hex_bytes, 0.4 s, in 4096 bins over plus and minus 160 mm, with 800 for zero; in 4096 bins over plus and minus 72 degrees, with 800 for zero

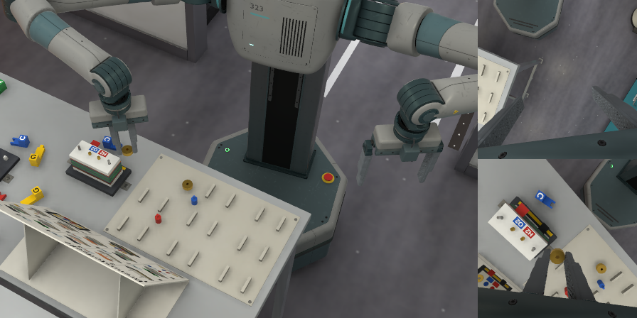R -252 1301 959, 1 100 0, 98 -1 17, 27. L 365 1187 803, 0 100 0, 100 0 8, 128. Base. Camera 2279, 2 81 58, 100 -2 0

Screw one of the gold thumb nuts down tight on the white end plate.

7F06998858037FB790D7B800800800800800800000800800800
